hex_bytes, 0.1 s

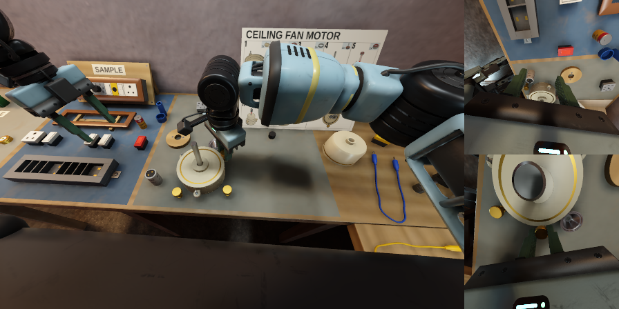R -21 362 257, 0 100 0, -58 0 81, 23. L -326 273 267, 23 97 -10, 38 0 92, 58. Base. Camera 1249, 0 82 57, 100 0 0

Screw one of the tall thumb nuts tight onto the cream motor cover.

8008008008007FF957FFF800800800800800800786800800800
